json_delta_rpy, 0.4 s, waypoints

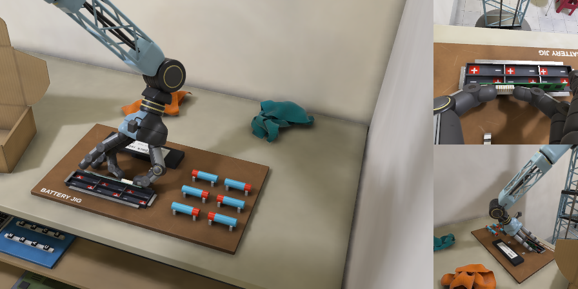R 560 -126 36, -58 18 -79, 18 98 9, 24, tips 0 -26 157, 30 110 168, 0 21 160, -30 111 168. Camera -275 -498 839, 78 14 -61, 21 -98 4

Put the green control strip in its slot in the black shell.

{"arm": {"position": {"x": 3.4, "y": 0.3, "z": -1.7}, "grip": 0.06, "thumb": {"thumb_x": 0.0, "thumb_y": 1.0, "thumb_z": -0.4}, "index": {"index_x": 0.0, "index_y": -0.6, "index_z": 0.6}, "middle": {"middle_x": 0.0, "middle_y": -3.8, "middle_z": -1.6}, "ring": {"ring_x": 0.0, "ring_y": 0.1, "ring_z": -0.1}}}
